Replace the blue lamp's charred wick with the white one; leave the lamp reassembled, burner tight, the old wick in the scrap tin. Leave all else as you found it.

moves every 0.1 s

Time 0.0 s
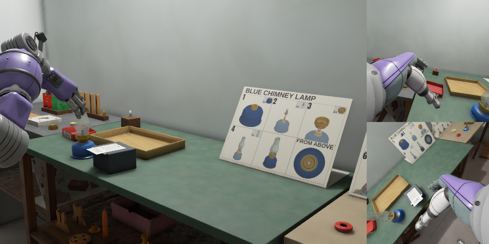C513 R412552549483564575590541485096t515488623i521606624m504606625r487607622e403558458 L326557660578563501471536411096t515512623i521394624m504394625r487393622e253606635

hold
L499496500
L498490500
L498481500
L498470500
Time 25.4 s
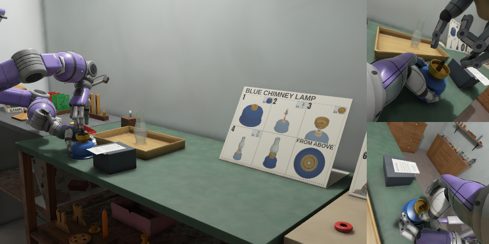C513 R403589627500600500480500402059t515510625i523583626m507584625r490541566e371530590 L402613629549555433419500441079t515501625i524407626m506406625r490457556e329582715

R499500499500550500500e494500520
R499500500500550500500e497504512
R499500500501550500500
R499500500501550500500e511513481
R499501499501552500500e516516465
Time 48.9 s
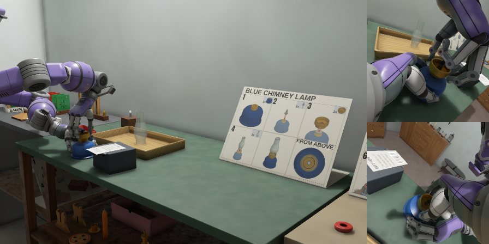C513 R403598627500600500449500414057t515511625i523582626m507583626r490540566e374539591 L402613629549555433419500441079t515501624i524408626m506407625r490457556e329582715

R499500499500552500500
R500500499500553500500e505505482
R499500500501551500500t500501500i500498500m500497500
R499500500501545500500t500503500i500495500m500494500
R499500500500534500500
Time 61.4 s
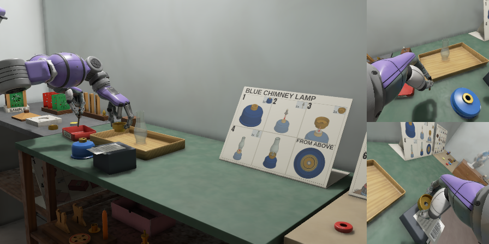C513 R443583602502600502590500456045t516515624i523574625m507575625r489543556e372535552 L391583658528593476437498422000t515463624i516443625m506455562r490458556e328545717

L482507551506493508500e474500525
L483509551506493508500
L483511550506494508500
L484511548506494507500
L485511543505495506500e477504515
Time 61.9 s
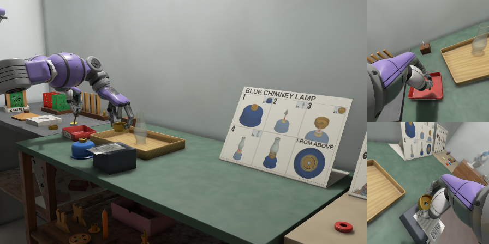C513 R443583602502600502590500456045t516515624i523574625m507575625r489543556e372535552 L381588686516598488447499415000t515463624i516443625m506455562r490458556e314547730

L487509536504496506500e480502512
L490508529504496505500e486502508
L494506519503497503500
L497504510
L498501505
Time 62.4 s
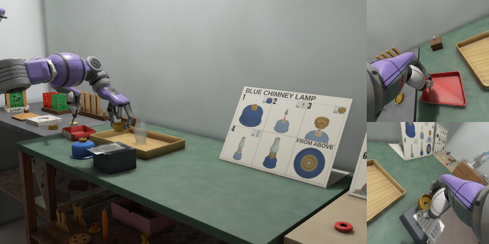C513 R443583601502600502590500456045t516515624i523574625m507575625r489543556e372535552 L376592699510599494452500412000t515463624i516443625m506455562r490458556e306549734

Lt502490496i501508497r500499500
hold
hold
hold
hold
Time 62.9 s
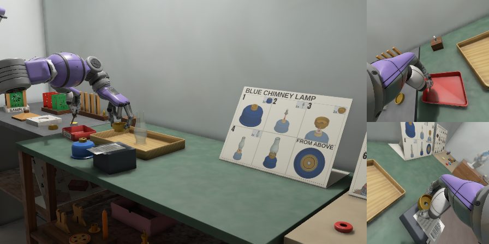C513 R443583601502600502590500456045t516515624i523574625m507575625r489543556e372535552 L376592700510599494452500412000t516462623i516442625m506455562r490457556e306549734

hold
L500504500
L500509500
L499515500
L499519500
L500521500
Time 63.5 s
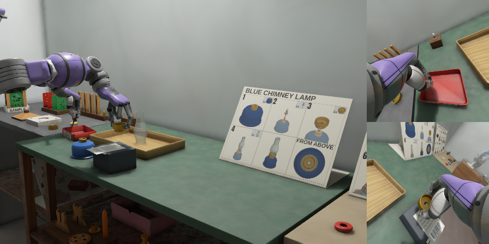C513 R443583602502600502590500456045t516515624i523574625m507575625r489543556e372534552 L376598700510599494452500412000t516462623i516442625m506455562r490457556e306551735

L501522499
L504518497
L508513495
L511511494e513502493
L512511494e514501492
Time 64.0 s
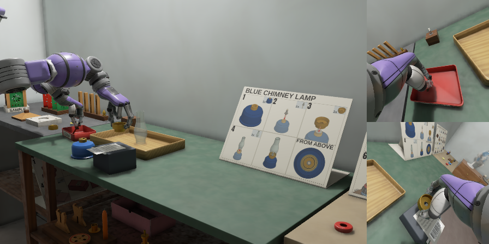C513 R443583601502600502590500456045t516515624i523574625m507575625r489543556e372535552 L379607698510599494452500412000t516462623i516442625m506455562r490457556e310555733

L511513493e512502493
L510513494500500500500e511504493
L509512495t501491498i501510497
L508512496
L505509497
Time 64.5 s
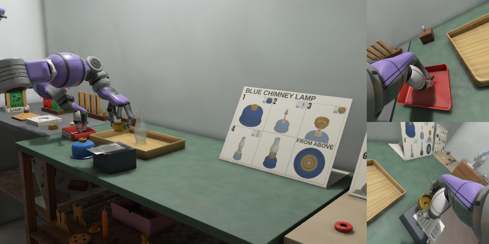C513 R443583601502600502590500456045t516515624i523574625m507575625r489543556e372534552 L384613695509599495452500412000t516462624i516442625m506455562r490457556e315557730

L503505498
L501502500
hold
L500500500
hold
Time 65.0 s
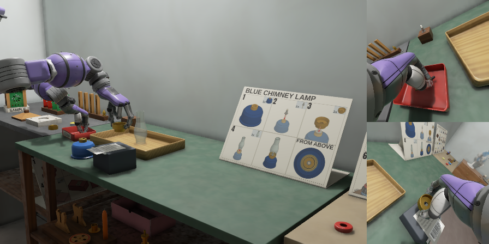C513 R443583601502600502590500456045t516515624i523574625m507575625r489543556e372534552 L385615695510599495452500412000t516462624i516442625m506455562r490457556e316558729

Lt501493498i501508498
Lt500498499i500503499
Lt500501500i500499500
Lt500501500i500499500
Lt500502500i500498500
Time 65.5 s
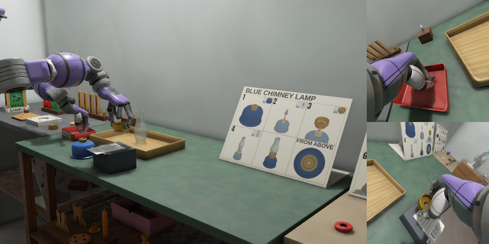C513 R443583601502600502590500456045t516515624i523574625m507575625r489543556e372534552 L385615695510599495452500412002t516464624i516440625m506455562r490457556e316558729

Lt500502500i500498500
Lt500504500i499496500
hold
Lt500504500i500498500m500501505r500502504
Lm500501504r500501505
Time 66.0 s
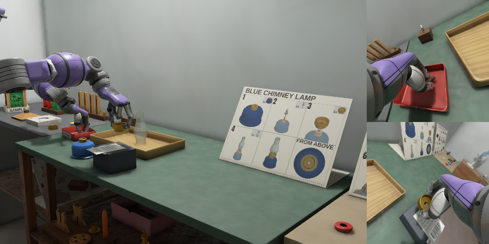C513 R443583601502600502590500456045t516515624i523574625m507575625r489543556e372534552 L385615695510599495452500412008t516469624i515436625m507456565r490458558e316558729

Rm499493499 Lt500503500i500499500m500501508r500501505
L500497500t500503500i500498500m500500504r500501505
L500492500m500500502r500501504
L500484500m500500502r500501504
Rt500513499i500494499 L501476501t500501500i500499500
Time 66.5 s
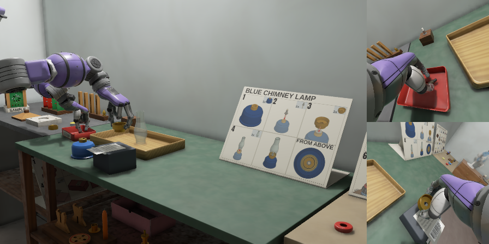C513 R443583602502600502590500456045t516515624i523574625m506575626r489543556e372534552 L385610695510599495452500412012t515472624i516434626m507457570r490459565e316557730

Rt500512499 L503471504500499499500
L507469510499499498500m500500502
Rm500494499 L513473519498498496500m500500502e492488504
Rt501511499i499495499 L519478527497497494500m500500502
L525484536497496492500m500500502
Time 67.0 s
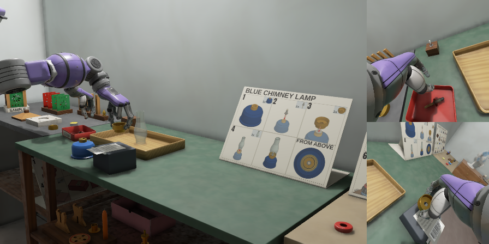C513 R443583601502600502590500456045t515515625i524574625m506575626r489543556e372535552 L392595704517598492455500411013t515473624i516433626m507457573r490459566e313551731

Rm500495498 L529488541496496491500
Ri500496499 L531492544496496490500
L532495544496496489500e495504503
Rt500513498i499495499m500494499 L533497545496495489500e501505500
Rt501515498i499493499m500493499 L533498544496495489500e504505498
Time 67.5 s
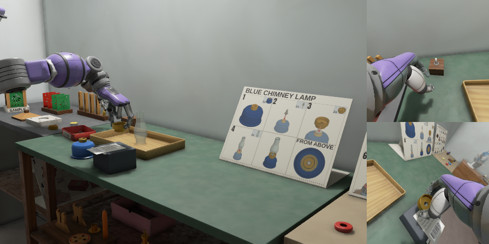C513 R443583601502600502590500456045t515515625i524574625m506575626r489543556e372534552 L410592728535593486463500407013t515473624i516433626m507457574r490459566e310553733

Rt501516497m500492498 L533501542496496489500
L531500539497496490500
Rt501514498 L525503532497496492500
L520503524498497493500
L514503516499498495500
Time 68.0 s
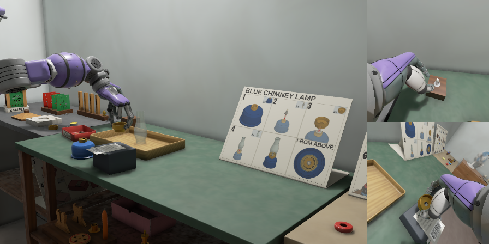C513 R443583602502600502590500456045t516515624i524574625m506575626r489543556e372534552 L424592745549585484469500405013t515473624i516433626m507457574r490459566e316557730

Rt500513498i499494499m500493498 L509502509
L504501503
hold
hold
Rt501514498
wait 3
L501503500
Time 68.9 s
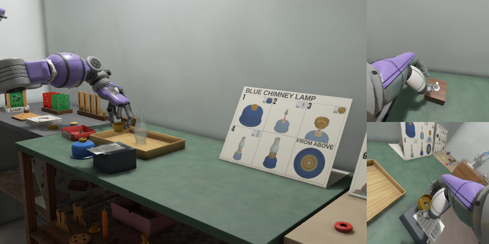C513 R443583602502600502590500456045t515515624i524574625m506575625r489543556e372534552 L426592747550585484469500405013t515473624i516433626m507457574r490459566e318558728

L503506499
L506510498
L508513497500500499500
L509516497
L509516497
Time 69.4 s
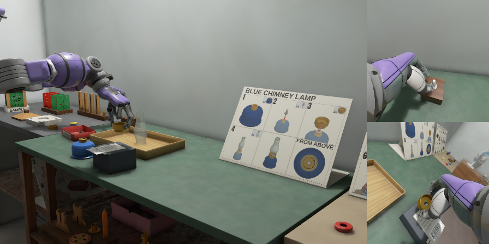C513 R443583601502600502590500456045t515515624i524574625m506575625r489543556e372534552 L429598746551584484469500405013t515473624i516433626m507457574r490459566e321561726

L507512497
L506509497t500497500i500503500
L504506499t500495500i500505500
L502504500i500505500
Lt499496500i500506500
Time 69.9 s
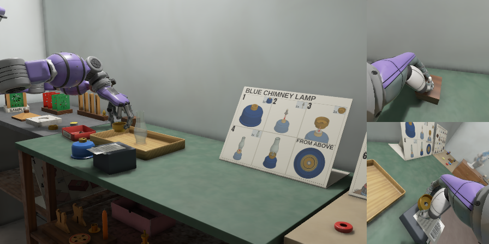C513 R443583601502600502590500456045t515515624i524574625m506575625r489543556e372534552 L432603745551584484469500405007t515469624i516438626m507457574r490459566e323563724

Lt499496500i500506500
Lt500496500i501506500
Lt500496500i501506500
Lt501497499i501504499
Lt501493497i501508496m500500498r500500498
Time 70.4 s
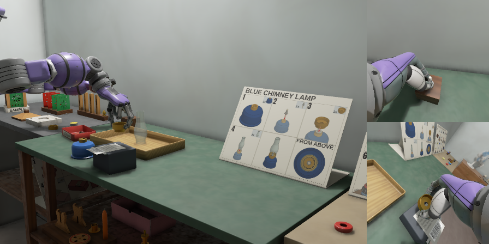C513 R443583601502600502590500456045t515515624i524574625m506575625r489543556e372534552 L432603745551584484469501405002t515466625i516443627m507457574r490459566e323563724

Lt501488496i502512495m500500497r500500497
Li502511496m500500497
L500498500m500500497r500500497
L500496500m500500497r500500497e502494500
L500493500m500500497
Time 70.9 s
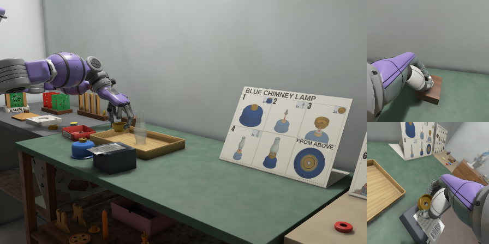C513 R443583602502600502590500456045t515515624i524574625m506575625r489543556e372534552 L432602745551585484469500405000t515465624i517444625m507457570r490459562e323562724

L500488499m500500497r500500497
L500482500
L500476500m500500497r500499497
L500475500
L500477500t502490497m500500497r500499498
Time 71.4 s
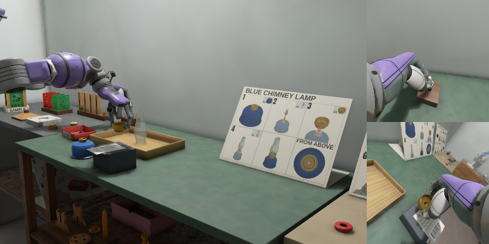C513 R443583601502600502590500456045t515515624i524574625m506575625r489543556e372534552 L432592745551584484469500405000t515464624i517444625m507456566r490458558e324558724

L500481500
L500488500
Li501510496m500499499r500499499
L500499500
hold
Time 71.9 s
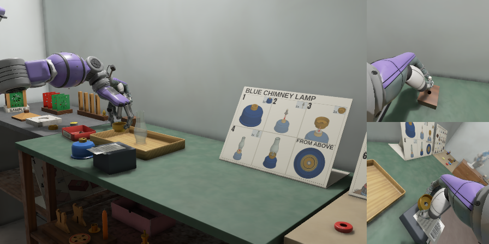C513 R443583602502600502590500456045t515515624i524574625m506575625r489543556e372534552 L432586745551584484469500405000t516465624i516445625m507456563r490457556e324556723

hold
L499498496499501500500
L497497490499503500500
L494494479500507500500
L492492469500510501500e487495509
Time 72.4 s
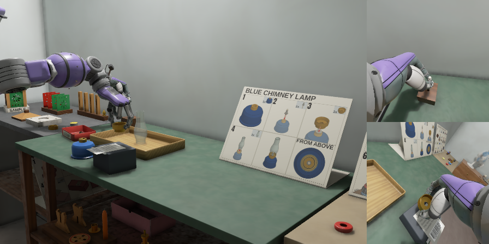C513 R443583602501600502590500456045t515515624i524574625m506575625r489543556e372534552 L430585740550584481464500407000t516465624i516445625m507455563r490457556e322555725

L490489460500513501500e487493509
L489489453500515501500e487493508
L488489451499515500500
L487490449499515500500
L487491448500514501500
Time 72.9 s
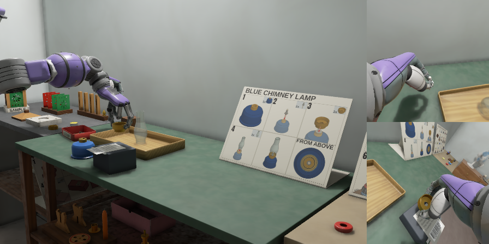C513 R443583601501600502590500456045t515515624i524574625m506575625r489543556e372535552 L424580715543585469442500419000t516465624i516445625m507455563r490457556e316553729

L488493448500513501500
L488495448499512501500e502495498
L487497448499512500500e502495498
L487498447500511500500
L487498448500510501500
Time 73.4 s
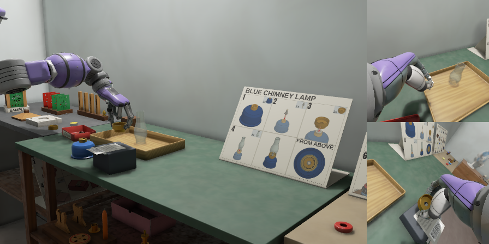C513 R443583602501600502590500456045t515515624i524574625m506575625r489543556e372535552 L417577686535585460425500433000t516465624i516445625m507455563r490457556e318551728

L487500448500509501500
L487502448499508500500e512498490
L487504447499507500500e515497487
L487505448500506501500e516496485
L487508449500506501500e518497482
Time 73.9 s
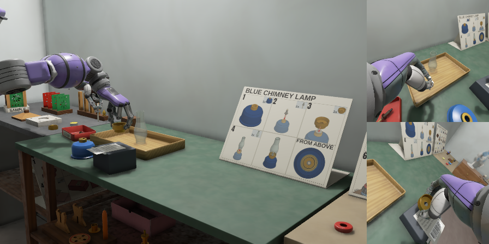C513 R443583601501600502590500456045t515515624i524574625m506575625r489543556e372535552 L410579658528585456417499444000t516465624i516445625m507455563r490457556e325550721

L488507449499505500500
L488510452499504500500
L489508455500503500500
L491507463
L493506473500501500500e512499483
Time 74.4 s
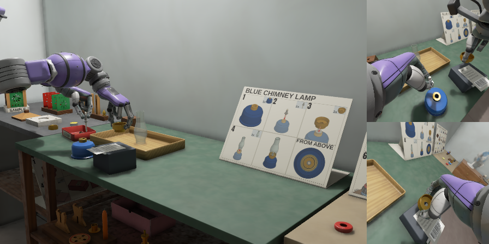C513 R443583601501600502590500456045t515515624i524574625m506575625r489543556e372534552 L404583633525585454413499450000t516465624i516445625m507455563r490457556e335550710

L495505482e507496489
L497503490e504497493
L498501495e502500497
hold
hold
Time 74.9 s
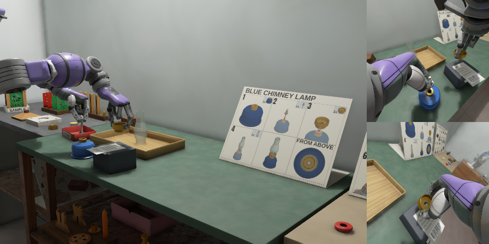C513 R443583602502600502590500456045t515515624i524574625m506575625r489543556e372535552 L402584628525585453413499451000t516465624i516445625m507455563r490457556e337549707

hold
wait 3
L501502500
L500504500
L500507500
L500510500
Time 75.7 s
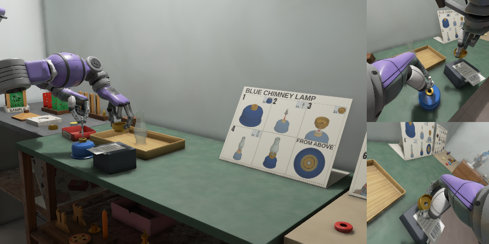C513 R443583601502600502590500456045t515515624i524574625m506575625r489543556e372535552 L402586628525585453413499451000t516465624i516445625m507455563r490457556e338550707

L500513500
L500515500
L500516501
L500516500
L500514500
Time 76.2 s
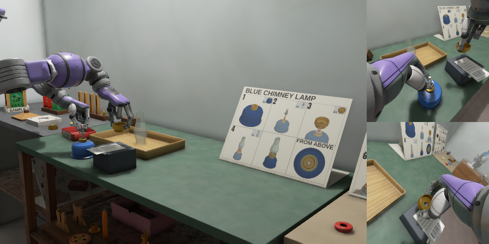C513 R443583602502600502590500456045t515515624i524574625m506575625r489543556e372535552 L403594628525585454413499451000t516465624i516445625m507455563r490457556e338555707

L500512500
L500509500e500502500
L500506500
L500503500
Ri499493499 L500503500i501509497
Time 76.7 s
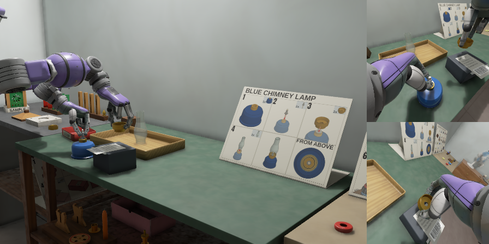C513 R443583601502600502590500456045t515515624i524574625m506575625r489543556e372535552 L402598628525585453413499451000t516465624i516445625m507455563r490457556e338557707

hold
Lt501489496
hold
hold
Lt500495499i501505499
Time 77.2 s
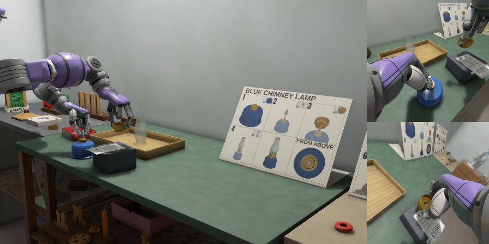C513 R443583602502600502590500456045t515515624i523574625m506575625r489543556e372535552 L403598628525585453413499451000t516464624i516444625m507455563r490457556e338557707

Lt500501500i500501500
Li500499500
Lt500502500i500498500
hold
Lt500502500i499497500
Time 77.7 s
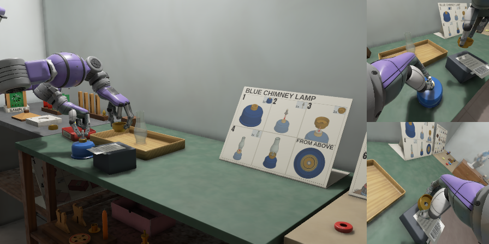C513 R443583602502600502590500456045t515515624i523574625m506575625r489543556e372535552 L403598628525585453413499451004t515467624i516442626m507455563r490457556e338557707

Lt500503500i499497500
hold
Lt500501500i500497500m500500502r500501504
Lm500501507r500502506
L500499501t500504500i500495499m500500505r500503507
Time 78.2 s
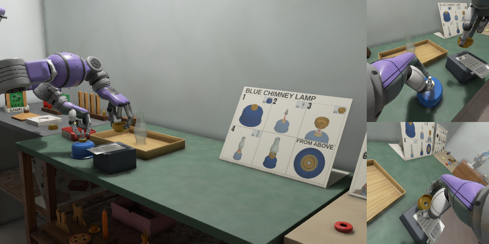C513 R443583601502600502590500456045t515515624i523574625m506575625r489543556e372535552 L402598628525585453413499451008t515469624i516437626m507456567r490459560e338557707

L499497502m499500503r500501505
L498492504m499500502r500500504
L496487506i499498500m500500502r500500503
L495484508m500500502
L495482510m500500502
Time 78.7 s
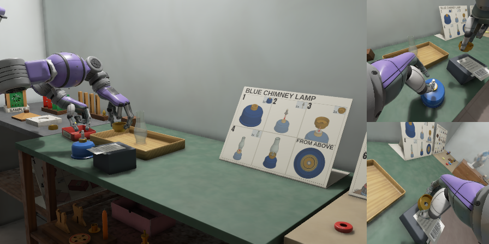C513 R443583601502600502590500456045t515515624i523574625m506575625r489543556e372535552 L401592631525585454413499450014t515473624i515433625m506456570r490460566e336555710

L495483509m500500502
L496487507m500500502
L498493504m500500502e496491504
Lm500500502e498494502
hold
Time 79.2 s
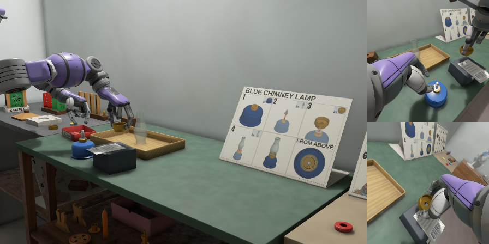C513 R443583601502600502590500456045t515515624i523574625m506575625r489543556e372535552 L399588634525585453413499451014t515473624i515433625m507457573r490460566e334551712

L500500500
hold
Lt500501501i500498501m500500502
Lt500509502i500489502m499500509
Lt500523502i502477502m498487533
Lt500532499i506471500m497463547
Lt500529497i508474497m500442539
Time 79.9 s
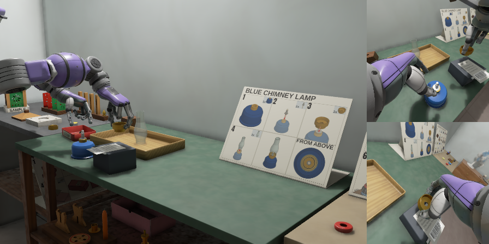C513 R443583601502600502590500456045t515515624i523574625m506575625r489543556e372535552 L399588634525585453413499451051t515494626i517410627m505446607r490460566e334551712

Lt500519497i506484497m502456519
Li504492498m502474502
Lm501488499
hold
hold
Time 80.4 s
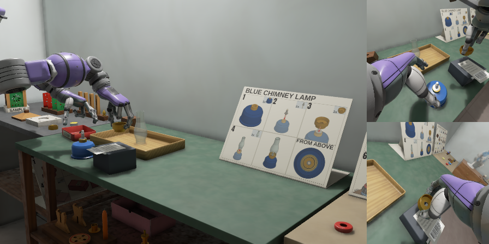C513 R443583601502600502590500456045t515515624i523574625m506575625r489543556e372535552 L399588634525585453413499451096t515512623i524394624m506396625r490460566e334551712

hold
R496500503 L499501502499500499500
R492499506500499500500t502516498i499492499m501492498 L497503503497499498500
R485498512500497500500t502517498 L495506505494498496500
R477498517500495500500 L494508507492497495500
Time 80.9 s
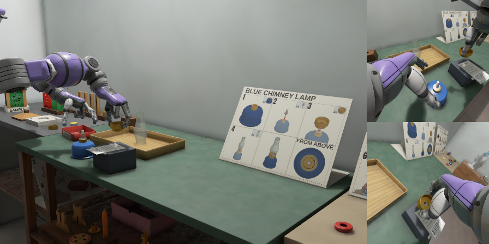C513 R440583604502600502591500458044t516515625i524574625m507575625r489543556e372534552 L398589635529582450414499449096t515512623i524394624m506394625r490460566e332554715

R469498523500493500500t501516498 L492511509490497493500
R463498526500492501500t501514498i499493498 L491513509489496492500
R458500527500491501500 L490517510488496492500
R459503525500491500500t500513498i499494499m500493498e500500500 L492517508488496492500
R459505525500490500500e502504501 L493517507489496493500
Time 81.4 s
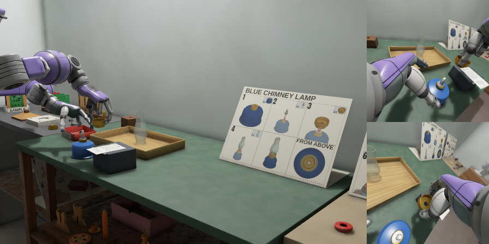C513 R420583617502600502596499472045t516515625i524574625m507575625r489543556e370532551 L394596639543565437418500443096t515512623i524394624m506394625r490460566e323568724

R462506523500489501500t501516498i499493499m499492498e503505503 L494514505491497494500
R469507519500490501500e502502504 L496511504493498495500
R476507515500492501500 L497507502496499497500
R485505510500495501500m500492498 L498503501498499499500
R492503505500497501500 L500501500
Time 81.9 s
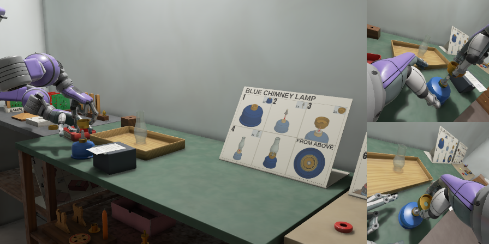C513 R405586627501600502599499488044t516515625i524574625m507575625r489543556e371533553 L392600641550554433420500440096t515512623i524394624m506394625r490460566e318576726

R496502502
R499501501t501514498
hold
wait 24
Rt500514498m500493498
hold
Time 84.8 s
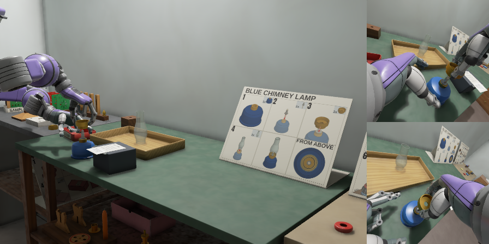C513 R404587627500600502599500489045t516515625i524574625m507575625r489543556e372533553 L393600641550554433420500440096t515512623i524394624m506394625r490460566e318576726

hold
hold
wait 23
L501503498
L503507496
L506512492e507506493
